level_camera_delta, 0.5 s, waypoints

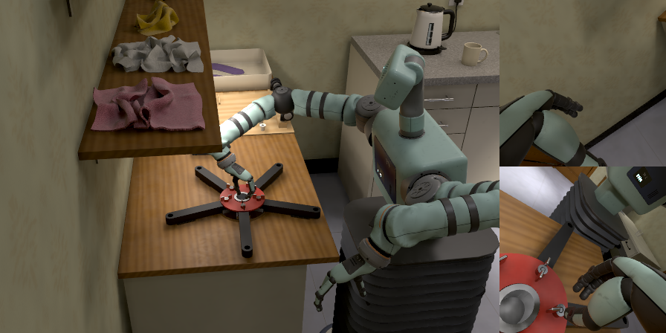R -22 1024 1451, 0 100 0, 89 0 -46, 20, tips 13 23 104, 20 56 105, 5 56 105. L 185 811 780, 0 100 0, 96 0 28, 81, tips 13 10 103, 18 -89 104, 3 -90 105. Base. Camera 1123, 0 54 84, 100 0 0

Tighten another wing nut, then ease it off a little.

R543505535500540500499t500500500i500500500m500500500 L500500500t500500500i500500500m500500500 B500500500
